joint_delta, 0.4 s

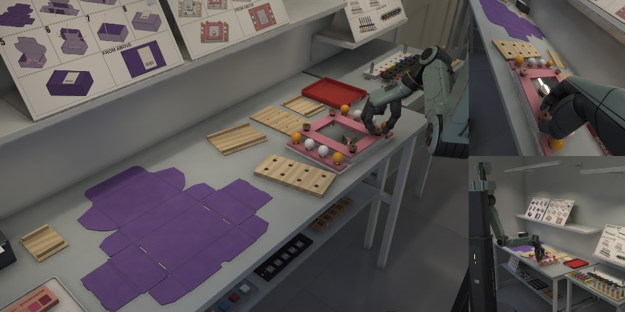R joints 96 16 89 38 -102 -82, 157 -474 864, 0 0 -100, 100 -7 0, 18, tips 20 38 148, 31 75 150, 8 74 149, -13 49 78. Torso joints 709. Base. Camera 459 813 1623, 11 -82 -57, -99 -12 -2

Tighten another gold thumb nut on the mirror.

R503475535492540569484t502522493i498488496m500490496r500500494 B500500500
